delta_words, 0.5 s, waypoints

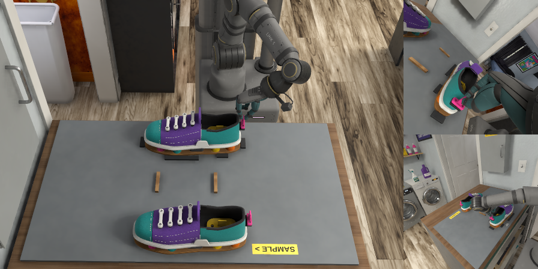R 131 1001 965, -12 99 0, -99 -12 11, 0, tips 13 32 104, 14 44 105, 6 37 54. Base. Camera 1997, 1 75 67, 100 -1 0

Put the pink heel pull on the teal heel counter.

R down 2 tipaway 0t501506498i501494498m500500500 B500500500
